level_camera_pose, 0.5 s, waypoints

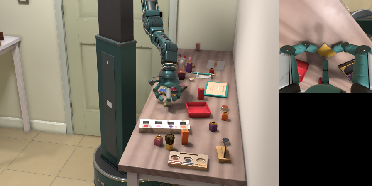R 132 697 1441, 0 100 1, 4 -1 100, 48, tips 0 -32 137, 27 16 137, -28 16 137. Base. Camera 710, 0 41 91, 100 0 0
R533674610500600501504499600048t500500500i500500500m500500500 B500500500

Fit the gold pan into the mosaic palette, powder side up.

R533677610500600500504500600048i501501500m501500500
